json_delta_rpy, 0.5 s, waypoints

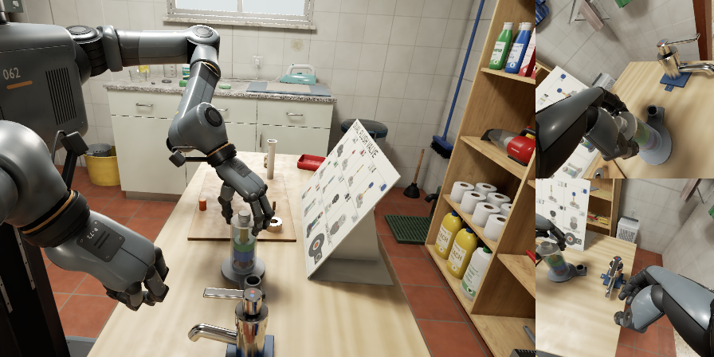R 409 -279 190, -16 36 -92, 97 -12 -21, 22, tips 17 28 124, 25 66 125, 6 66 125, -13 40 67. L 521 -13 129, 3 4 -100, -92 38 -1, 50, tips 17 -13 123, 27 -80 125, 6 -80 124, -13 -41 58. Base. Camera 601 -622 520, -5 91 -42, 100 8 5

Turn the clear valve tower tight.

{"right": {"position": {"x": 0.3, "y": -0.8, "z": -0.7}, "thumb": {"thumb_x": 0.1, "thumb_y": 0.3, "thumb_z": 0.5}, "index": {"index_x": 0.4, "index_y": 0.9, "index_z": 0.1}, "middle": {"middle_x": 0.0, "middle_y": 0.5, "middle_z": 0.4}, "ring": {"ring_x": -0.2, "ring_y": 0.0, "ring_z": 0.1}}, "left": {"position": {"x": -3.2, "y": 1.2, "z": -4.6}, "rotation": {"roll": -0.3, "pitch": 0.3, "yaw": -39.2}, "grip": 0.36, "thumb": {"thumb_x": 3.2, "thumb_y": -30.5, "thumb_z": -6.0}, "index": {"index_x": -1.0, "index_y": 16.8, "index_z": -2.9}, "middle": {"middle_x": 0.0, "middle_y": 14.9, "middle_z": -3.1}, "ring": {"ring_x": 0.0, "ring_y": -1.0, "ring_z": -1.0}}, "base": {"forward": -0.1, "left": 0.0, "turn_left": 0.0}}
